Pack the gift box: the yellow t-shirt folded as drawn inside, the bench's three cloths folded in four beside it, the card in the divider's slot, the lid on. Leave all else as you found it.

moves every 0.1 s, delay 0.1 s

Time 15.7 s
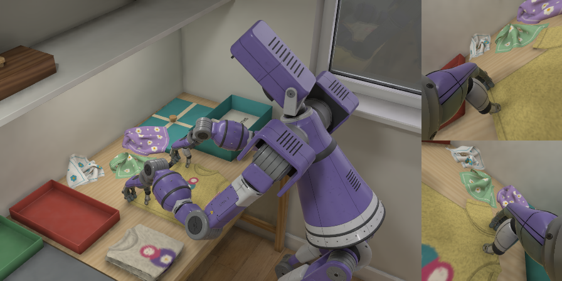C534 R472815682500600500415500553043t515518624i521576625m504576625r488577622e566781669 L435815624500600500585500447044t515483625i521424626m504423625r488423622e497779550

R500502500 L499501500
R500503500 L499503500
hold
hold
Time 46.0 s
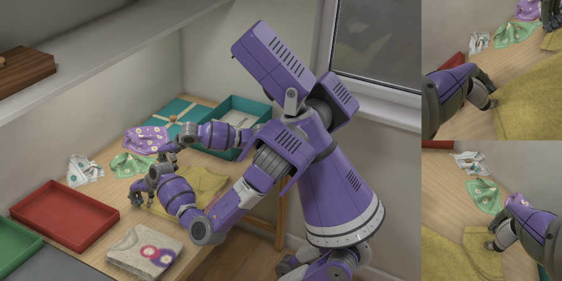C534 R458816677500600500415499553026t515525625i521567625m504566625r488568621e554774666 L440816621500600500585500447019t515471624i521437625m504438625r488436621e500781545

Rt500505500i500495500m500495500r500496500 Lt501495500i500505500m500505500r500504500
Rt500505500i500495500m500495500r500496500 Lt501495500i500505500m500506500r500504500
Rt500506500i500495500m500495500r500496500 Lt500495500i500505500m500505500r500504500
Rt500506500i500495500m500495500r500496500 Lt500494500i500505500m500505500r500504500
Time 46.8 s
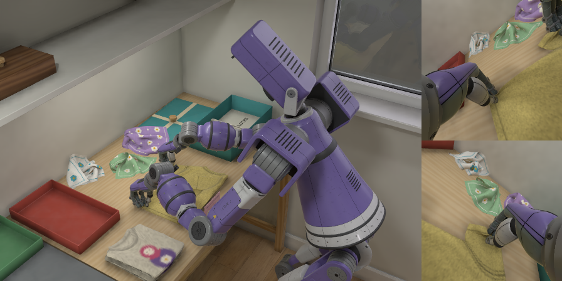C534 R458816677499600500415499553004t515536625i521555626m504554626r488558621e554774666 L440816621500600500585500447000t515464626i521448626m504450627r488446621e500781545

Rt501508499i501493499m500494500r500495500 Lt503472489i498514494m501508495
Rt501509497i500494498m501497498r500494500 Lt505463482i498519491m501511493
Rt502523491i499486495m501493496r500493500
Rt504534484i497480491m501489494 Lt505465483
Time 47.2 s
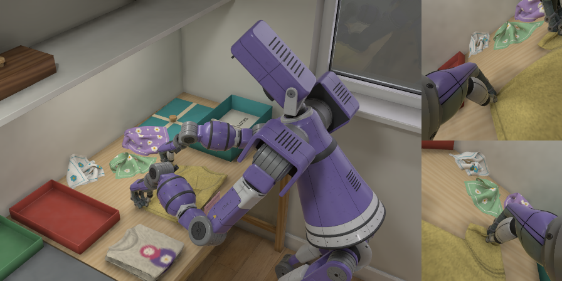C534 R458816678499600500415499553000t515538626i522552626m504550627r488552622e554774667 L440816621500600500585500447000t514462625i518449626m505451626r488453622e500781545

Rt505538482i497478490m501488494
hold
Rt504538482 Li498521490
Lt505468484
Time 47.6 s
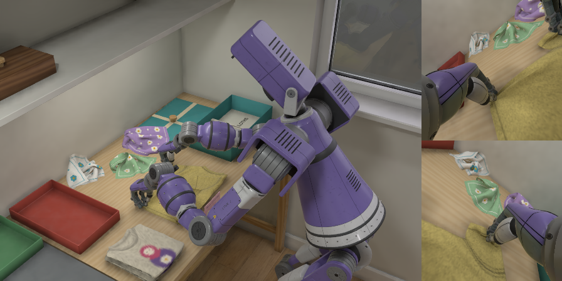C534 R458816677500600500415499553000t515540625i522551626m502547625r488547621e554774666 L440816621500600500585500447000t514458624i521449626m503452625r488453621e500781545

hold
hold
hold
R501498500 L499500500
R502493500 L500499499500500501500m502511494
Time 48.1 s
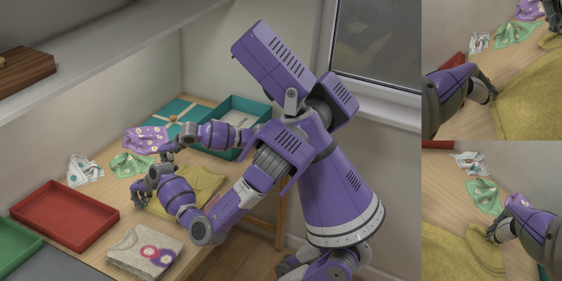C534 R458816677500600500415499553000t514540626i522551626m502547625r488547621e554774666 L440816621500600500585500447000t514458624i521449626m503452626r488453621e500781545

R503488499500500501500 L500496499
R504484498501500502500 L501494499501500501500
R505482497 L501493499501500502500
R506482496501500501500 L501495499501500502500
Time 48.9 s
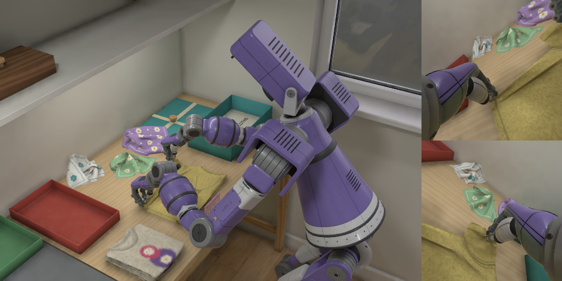C534 R461805676496600502415496553000t514541626i522552626m502547625r488547621e558775669 L441812621496600502585504447000t512456623i521451625m503450627r488453621e501781543

R511489493502500502500 L505495497502500503500
R513490491502500503500e511505504 L506495497502500503500
R515491490502500503500 L507495496502500503500
R516492490502500503500 L507494496502500503500
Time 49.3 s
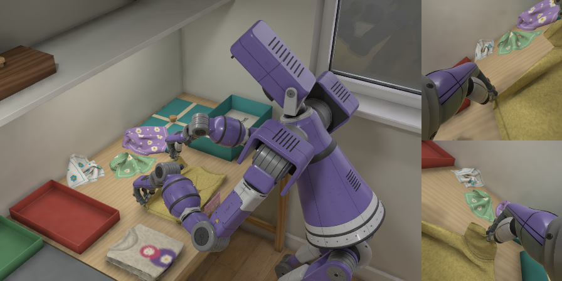C534 R465800673493600505416491553000t514541626i522552626m502547625r488547621e562777670 L442810619493600505584509447000t512456623i521451625m503450627r488453621e503782540

R516492490501500503500 L507496495501500503500
R517493489501500503500 L507496495501500503500
R517496490502500502500 L508498495502500503500
R516498490502500502500 L508498495502500503500
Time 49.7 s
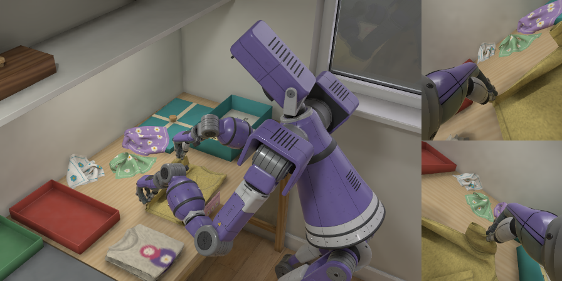C534 R473796668487599508416485553000t514541626i522552626m502547625r488547621e568780670 L445808617488599507584514447000t512456623i521451625m503450627r488453621e505783536

R515500490502500502500 L507500495502500503500
R515502490502500503500 L506500496502500503500
R516505490 L507501496502500502500
R516506490501500502500 L507502496501500502500
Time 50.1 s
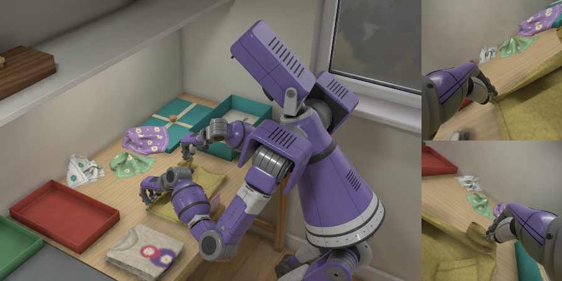C534 R479796664483598511417480552000t514541626i522552626m502547625r488547621e574784669 L448807616483598511583520448000t512456623i521451625m503450627r488453621e509784532

R516508489502500503500e517506499 L507502496502500503500
R515509489502500503500 L507503496502500503500
R515509490502500503500 L506502496502500503500
R515510491 L506502496501500503500
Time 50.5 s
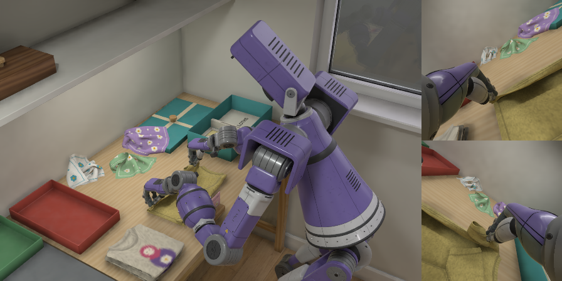C534 R486799660479597513418476552000t514541625i522552626m502547625r488547621e581786669 L451808614480597513582524448000t512456623i521451625m503450627r488453621e513785529

R514511492501500502500 L506503495501500502500
R512511492501500502500 L506503496501500502500
R512512492501500502500 L506504496501500502500
R511513493501500501500 L506505497
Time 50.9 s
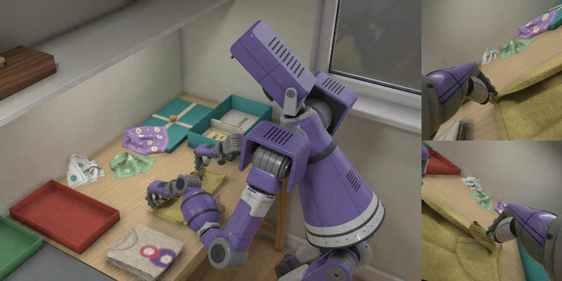C534 R492803656476596515419472551000t514541625i522551626m502547625r488547621e588789667 L453809612476596515581528449000t512456623i521451625m503450627r488453621e516786526

R510513494501500501500 L505505497501500501500
R509513494501500501500 L504505497501500501500
R507510495 L503504497501500501500
R505508497501500501500 L503503498
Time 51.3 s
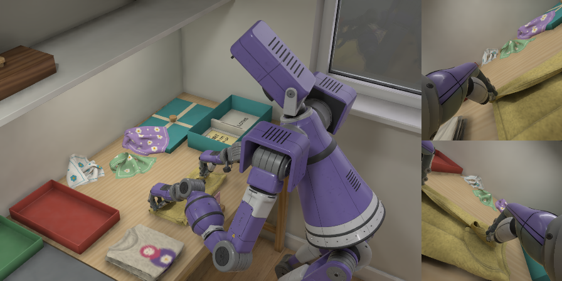C534 R495808654475595516419470551000t514541625i522551626m502547625r488547621e594790665 L455811611475595516581530449000t512456623i521451625m503450627r488453621e519786524

hold
hold
hold
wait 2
R501502500 L501500499
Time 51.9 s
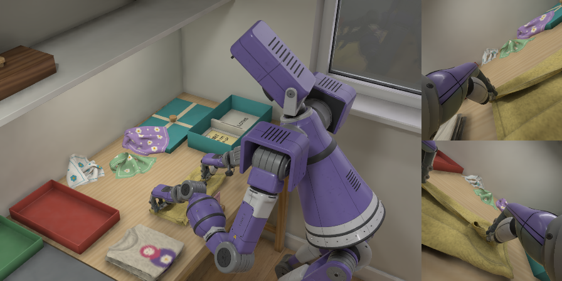C534 R497810653474595517420469551000t514541625i522551626m502547625r488547621e596791664 L456812610474595516580531449000t512456623i521452625m503450627r488453621e521786523

R502503499 L502501498
R502503499 L503501498
R502502499 L503501498
R501502499
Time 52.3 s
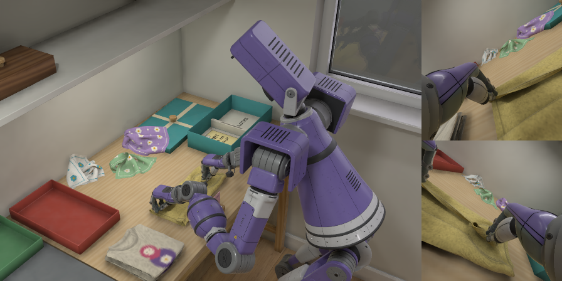C534 R497811652474595517420469551000t514541625i522551626m502547625r488547621e597791664 L457812610474595516581531449000t512456623i521452625m503450627r488453621e521786522

Re499499503
hold
hold
hold
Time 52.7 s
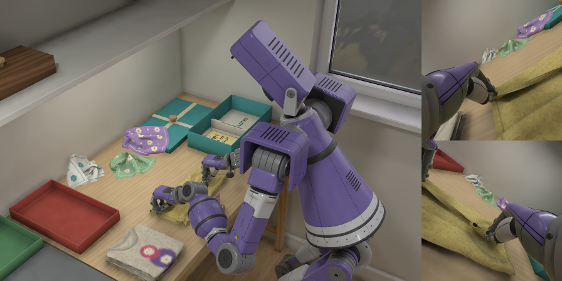C534 R498812652474595517420469550000t514541625i522551626m502547625r488547621e597791665 L457812610474595516581531449000t512456623i521452625m503450627r488453621e522786522

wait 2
R502500499499500499500t504532485i497481492m503493496r500502500 L501500499t507474487i498515493m502510494r500498500
R503500498499500498500t502514494i499495498m502503499r499507501 L503500498499500499500t505491495i500499499m501498497r499490501
R504500498499500498500t501492499i499512500m500515500r500517501 L504501498t503512500i500486501m501490498r500485501
R503500498498500498500t500483499i499513499m500518500r500517500 L504501498499500498500t503520501i500482500m501486499r500483500
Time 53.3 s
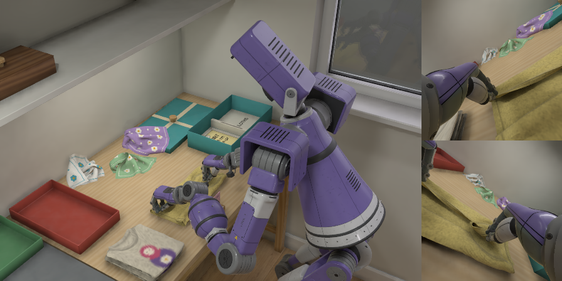C534 R499812652475596516419471551000t515541625i523553627m504551625r487551622e597791665 L458812609475595516581530449000t512455623i522449625m503446626r487447622e522786521

R504500498498500498500t500480499i498517498m500517499 L504501498t503523502i499482500m501486499
R504499498499500498500t500487500i499511499m500510500r500508499 L503500498499500498500t501513501m500489500r500491499
R504500497499500498500t500496500i500505500m500504500r500505500 L503500498t500503500i499496500m500495500
R503500497499500498500 L503500498499500498500
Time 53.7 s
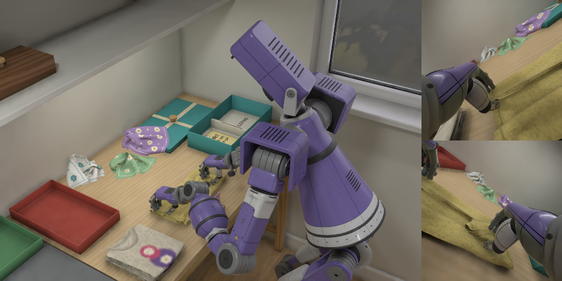C534 R500812651478597514418474551032t515523624i520570625m504570625r487568621e597791665 L460812608477596515581527449032t515477624i521430625m504431625r487432621e522786521

R503500498499500498500t500502500 L504501497i500501500
R503500498499500498500 L504500498499500499500
R503500498498500498500 L504500498499500499500
R504500498498500498500 L503500498499500498500
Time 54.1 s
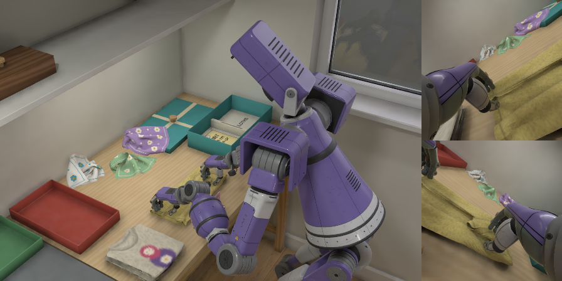C534 R502812650481597512418477552030t515524624i521570625m504570625r487570622e597791664 L461812607479597513582525448031t515476624i521430625m504430625r487430621e522786520

R504500498499500498500 L503500497499500498500
R504500498499500497500 L503500498499500498500
R503500497 L503500498
R503499498499500498500 L503500498499500499500
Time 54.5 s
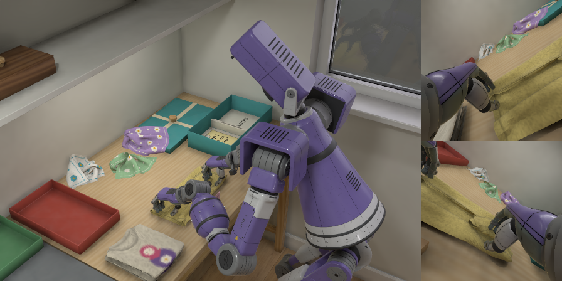C534 R504812649484598510417481552030t515525624i521570625m504570625r487570622e597791664 L463813606481598512583522448031t515476624i521430625m504430625r487430621e522786520

L502500498499500499500
R501500499
hold
hold
hold
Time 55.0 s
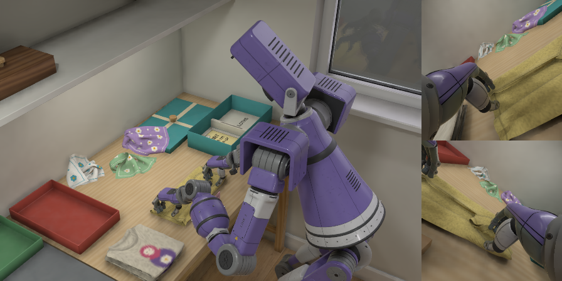C534 R504812648485598510417482552030t515525624i521570625m504570625r487570622e597791663 L464813606482598511583521448031t515476624i521430625m504430625r487430621e522785519

R503501498499500498500t500501500i500499500m500499500r500499500 L501500500499500499500t500499500i500501500m500501500r500501500
R507501496498500497500t500504499i500498500r500495500 L503500499498500498500t500497500i500503500
R510501494496500495500t500509498i500496499m500498499 L504499498498500496500t500499500i500501500
R511501493496500493500t501511498i500495499m500497500 L504498497497500495500t500497500i500502500
R509501494495500492500t500497501i500501500m500500501r500503500 L502496498497500495500t500501500i500499500
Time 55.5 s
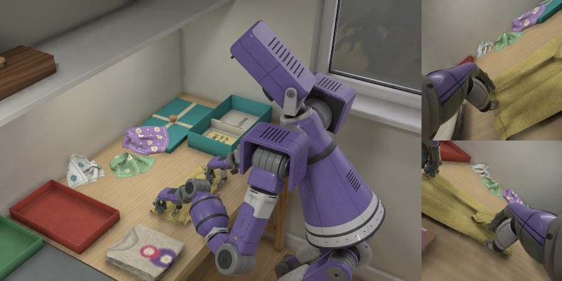C534 R507812646489599507416487553025t515529623i521568625m504569625r487566622e597791663 L465812605485598509583517447027t515474624i521432625m504431625r487431621e521785520

R507500495495500493500 L501495499497501495500
R503497497497496495500i500503501m500501500 L499493500497505495500
R500493497499492497500 L498490499496510496500e479487495
R496487496500490499500e490494511 L494487498497514497500
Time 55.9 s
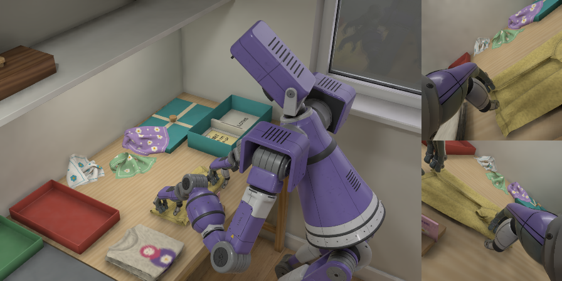C534 R510812644499600501414498551027t515527624i521568625m504568626r487569622e596792662 L465810605493600505583509444028t515475624i521432625m504431625r487431621e517784521

R493481494500489500500 L492484498497516497500
R492479492499488500500 L491484499497516497500
R492482491499488499500 L491486499498515497500
R491488491500487500500 L492490499499515497500
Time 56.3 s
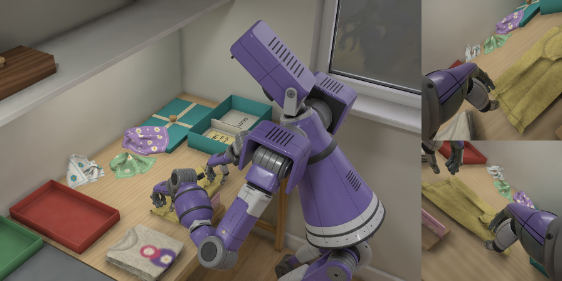C534 R508805642499600500407499537028t515526624i521568625m504568625r487569622e591789666 L463805604497600501569503428029t515475624i521431625m504431625r487431621e507776518

R490493490500485500500 L493494499499515498500
R490495489500484500500 L493496500500515500500
R489496488500484500500 L493497501500515500500
R488497486500484500500 L493498501500515500500
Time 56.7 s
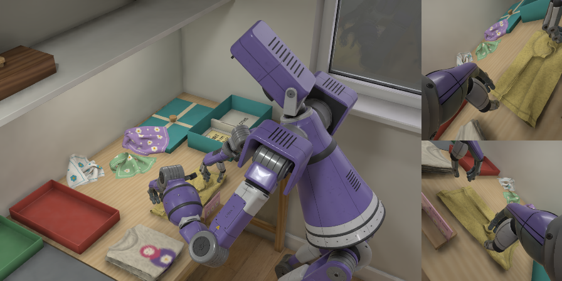C534 R504801637500600500402500517028t515526624i521568625m504568625r487569622e585788668 L460801603500600500552500415029t515475624i521431625m504431625r487431621e501771516

R487497485499483500500 L493498500500515500500
R486497484499483500500 L493498500501515500500
R485497482500484500500 L494498501500515500500
R485497481500484500500 L494499501500515500500
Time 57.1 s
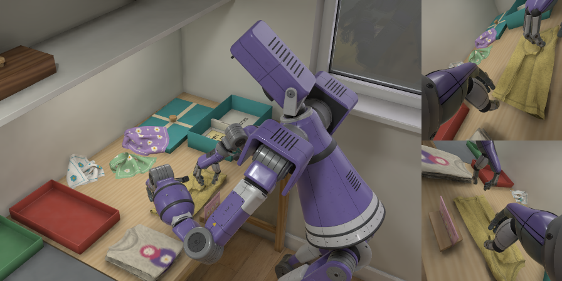C534 R499800631500600500400500493028t515526624i521568625m504568625r487569622e579785669 L457800604500600500532500405029t515475624i521431625m504431625r487431621e497767516

R485497482500484500500 L493499501500514500500
R485498481499484501500 L494499501500514499500
R485499480499484501500 L495499502500515499500
R485499480500484500500 L495499501500515500500
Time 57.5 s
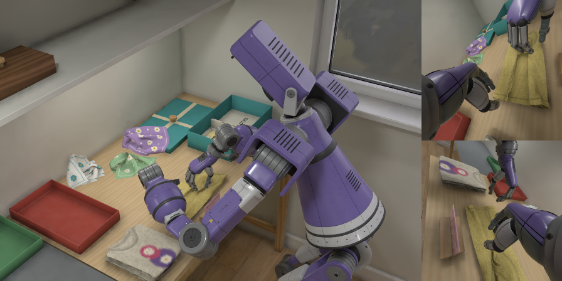C534 R493799623500600500405500470028t515526624i521568625m504568625r487569622e571783668 L454800604500600500511500401029t515475624i521431625m504431625r487431621e494765519

R484498480500484500500 L495499501500514500500
R484499479500483500500 L496500501500515500500
R486500479499484500500 L497500502500515500500
R487501479499484500500 L498501502500515500500
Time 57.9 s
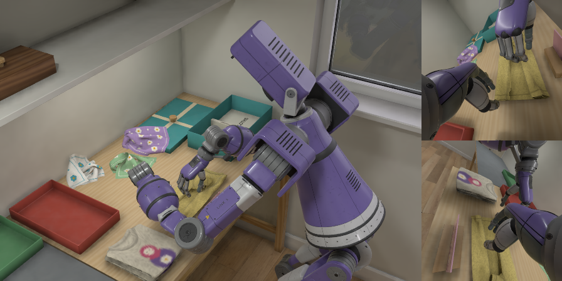C534 R486798615500600500414500449028t515526624i521568625m504568625r487569622e562780666 L453800605500600500489500401029t515475624i521431625m504431625r487431621e490764524

R487503479500484501500 L498503502500515500500
R487508477500483501500 L500508504500516500500
R488514476500484500500 L501511506500516500500
R489516478500485500500 L502513507500515500500
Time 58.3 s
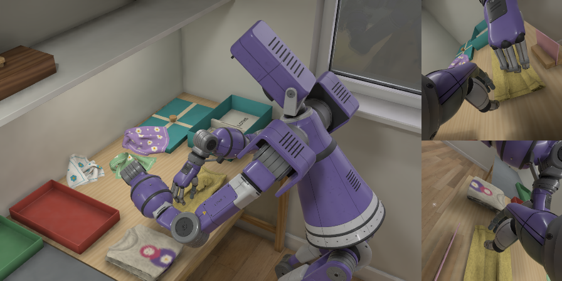C534 R481800605500600500429500430028t515526624i521568625m504568625r487569622e554777662 L452801606500600500467500405029t515475624i521431625m504431625r487431621e488764529

R491516479500487500500 L503514506500514500500
R493512484499490500500 L503512504500510500500
R495509488499493500500 L502508503500507500500
R497505494500496501500 L501503502500504501500
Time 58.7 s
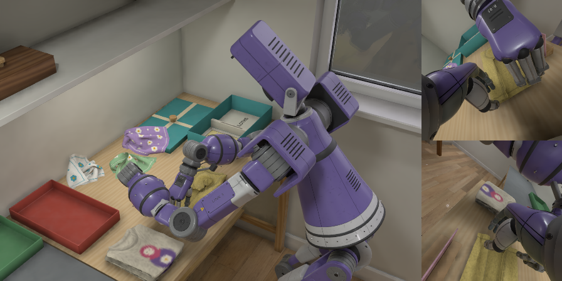C534 R477806598500600500442500418028t515526624i521568625m504568625r487569622e549775656 L453806608501600500451501413029t515475624i521431625m504431625r487431621e486765535

L500501501
hold
hold
R500507501 L499508499
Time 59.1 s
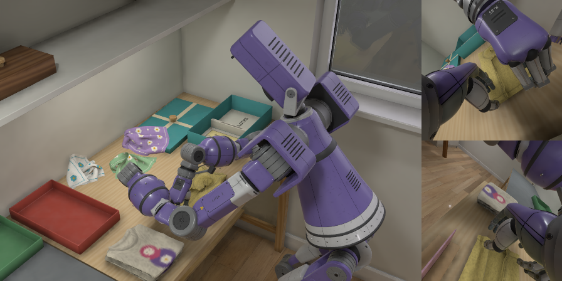C534 R476808595500600500447500415028t515526624i521568625m504568625r487569622e548774655 L453807609500600500446500416029t515475624i521431625m504431625r487431621e486765536

R500514502 L498515499
R500517503 L498517499
R500514502 L498513500
R500511501 L499510500500500500500
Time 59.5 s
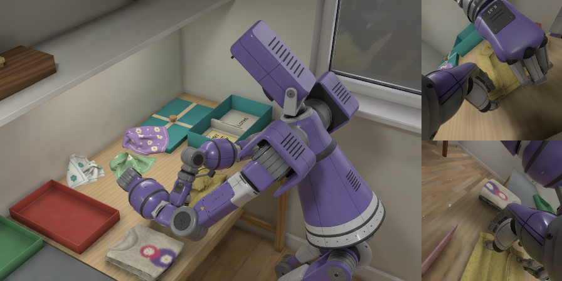C534 R476813596500600500447500415028t515526624i521568625m504568625r487569622e549776655 L452813608500600500447500415029t515475624i521431625m504431625r487431621e487766537

R500509500 L500509500
R500506500 L500506500
R500505500 L500505500
hold
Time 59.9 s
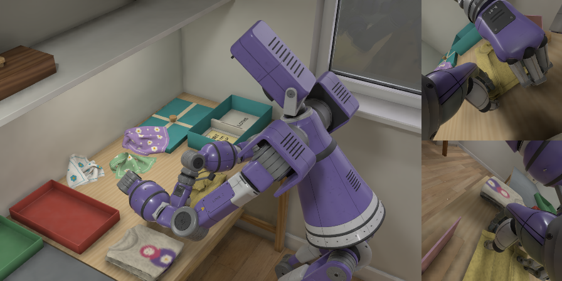C534 R476816596500600500447500415028t515526624i521568625m504568625r487569622e550776654 L452816608500600500447500415029t515475624i521432625m504432625r487431621e487767538

hold
Lm500500501
hold
Rt500503500i500497500m500498500r500497500 Lt500498500i500502500m500502500r500502500
Rt500505500i500495500m500495500r500495500 L500503499t500496500i500504500m500505500r500504500
Rt500505500i500495500r500495500 Li500504500
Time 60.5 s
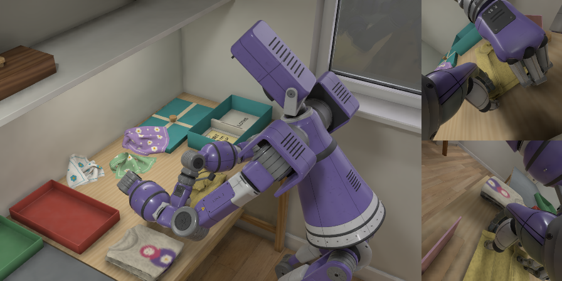C534 R476816596500600500447500415026t515526624i521567625m504567625r487567622e550776654 L452816609500600501447501415026t515474624i521433625m504433625r487432621e487767538

Rt500505500i500495500m500495500r500495500 Lt500496500i500504500m500504500r500504500
Rt500505500i500495500m500495500r500495500 Lt500497500i500504500m500505500r500504500
Rt500505500i500495500m500495500r500495500 Lt500497500i500504500r500504500
Rt500506500i500495500m500495500r500494500 Lt500497500i500505500m500504500r500504500
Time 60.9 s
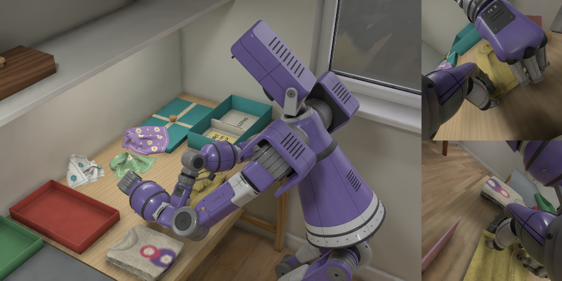C534 R476816596500600500447500415016t515530625i521560626m504561625r487561622e550776654 L452816609500600501447501415016t515470624i521438625m504439625r487437621e487767538

Rt500506500i500494500m500495500r500494500 Lt500497500i500505500m500505500r500504500
Rt500507500i500494500m500495500r500494500 Lt500497500i500505500r500504500
Rt500502499i500493499m500495500r500494500 Lt500496500i500505500m500504500r500504500
Ri500493499m500495500r500494500 Lt500496500i500505500m500505500r500504500
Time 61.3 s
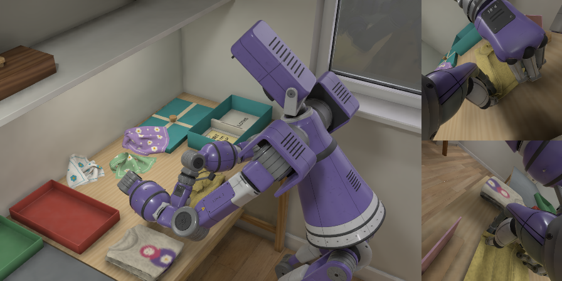C534 R476816596500600500447500415006t514533625i521555626m504555626r487553622e550776654 L452816609500600501447501415008t515466624i521443625m504444625r487442621e487767538

Ri500494499m500494500r500494500 Lt500496500i500505500r500504500
Ri500495499m500494500 Lt500496500i500506499m500505500r500504500
Rt501507499i499496499m500498499 Lt500495500i500506499m500505500r500504500
Rt502521494i498490496m501495497 Lt500495500i500506499m500505500r500504500
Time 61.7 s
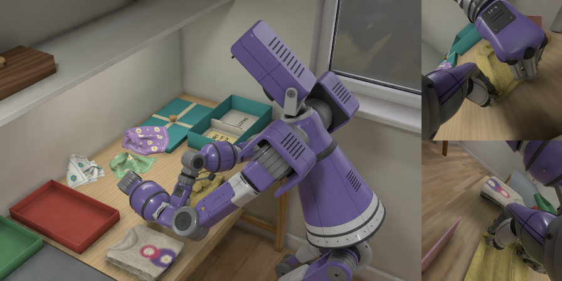C534 R476816596499600500447500415002t514533624i522549625m504550626r487547622e550776654 L452816609500600501447501415001t515463625i521447626m504448625r487447621e487767538

Rt504532487i497484492m501492495 Lt500493500m500505500r500504500
Rt505534485i498481491m501491495 Lt500491497i500506498m500502499r500504500
Lt502478492i499513495m501506497
Ri497480490m501490494 Lt503467484i498520490m501510494
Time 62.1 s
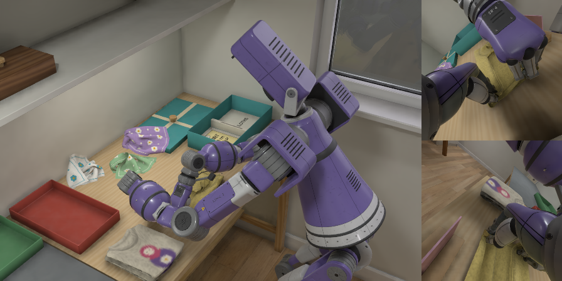C534 R476816596499600500447500415000t514537624i521549625m505549625r487547622e550776654 L452816609500600501447501415000t516462626i522449626m504451626r487452621e487767538

Rt505533484 Lt504464482i497522489m501511494
hold
Rm497490495 L499503499
Lm502508495
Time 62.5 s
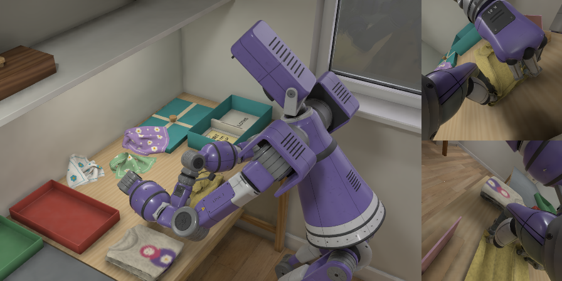C534 R476816596499600500447500415000t514537624i521549625m508549625r487547622e550776654 L452816609500600501447500415000t515459625i521449626m502453625r487453621e487767538

hold
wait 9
R500501500 L499501499
R500498500 L500498499
R500494501 L500494500
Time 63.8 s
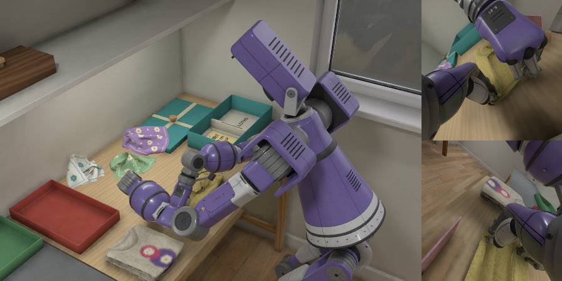C534 R476816596500600500447500415000t514537624i521549625m508549626r487547622e550776654 L452816608500600501447500415000t514458624i521448626m502453624r487453621e487767538

R500490501 L500491501
R501487502 L501487502
R502486502 L502486502
R502485504 L502484503
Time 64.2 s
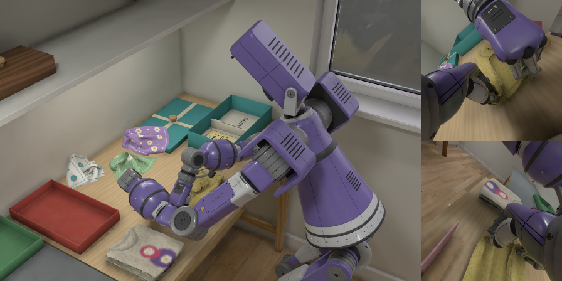C534 R476813596500600500447500415000t514537624i521549625m508549626r487547622e550776655 L452813609500600500447500415000t514458624i521448626m502453624r487453621e487766537

R503484504 L502484505
R503482506 L503482506
R504482506 L504482506
R503485505 L504485505
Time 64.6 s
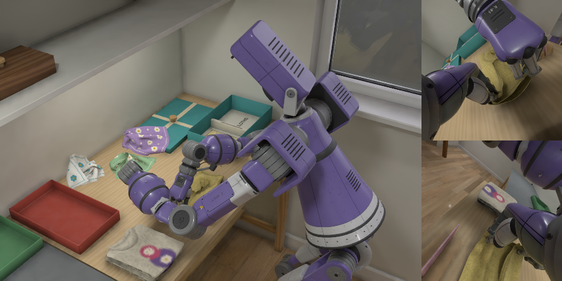C534 R477806599499600500447500416000t514537624i521549625m508549626r487547622e549774657 L454805610500600500447500415000t514458624i521448626m502453624r487453621e486764538

R503490503 L503490504
R501495502
L500499501
L500500500
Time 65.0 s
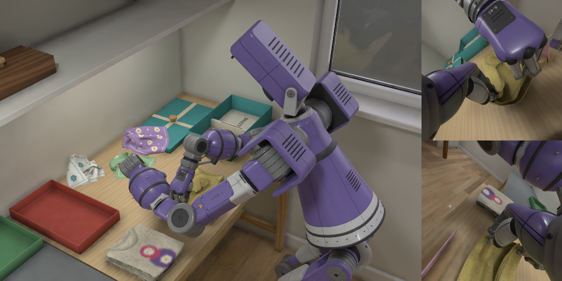C534 R478801600499600500447500415000t514537624i521549625m508549626r487547622e549773659 L455801612500600500447500415000t514458624i521448626m502453624r487453621e485763538

hold
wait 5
R502495502 L501496503
R504491504 L502491506
R506486507 L504486510
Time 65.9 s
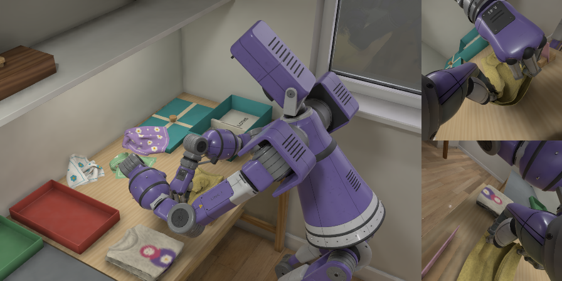C534 R479800600500600500447500415000t514537624i521549625m508549626r487547622e549773660 L455800612500600500447500415000t514458624i521448626m502453624r487453621e485763538

R508484509 L505484512
R509483512e502494514 L506482514
R510483513 L507483515
R510485514 L508485515
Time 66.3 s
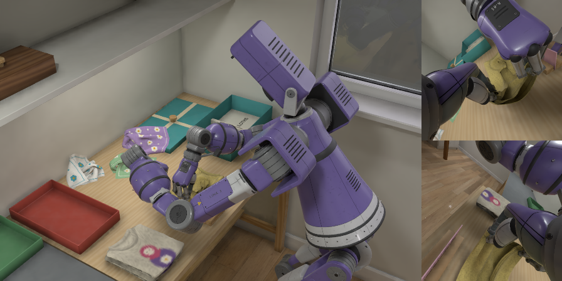C534 R482794604499600500446500416000t514537624i521549625m508549626r487547622e550772664 L457794617500600500447500415000t514458624i521448626m502453624r487453621e483762541

R510487514 L509488516
R510490515499500499500 L509490516499500500500
R510492516498500500500 L510491517
R511494518 L511492518499500501500
